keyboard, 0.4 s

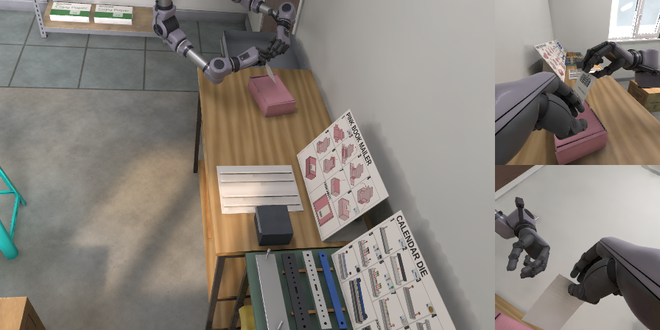R 220 1024 1558, 82 47 33, 43 -88 18, 10, tips 15 34 124, 22 59 125, 5 60 125, -11 40 66, -27 38 60. L 248 1062 1677, -49 80 -35, -33 21 92, 11, tips 15 -34 124, 22 -60 125, 5 -60 125, -11 -40 66, -27 -38 60. Base. Camera 2039, 10 73 67, 99 -14 0

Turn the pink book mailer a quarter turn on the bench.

R> f7 thumb 1 0 0 L> f7
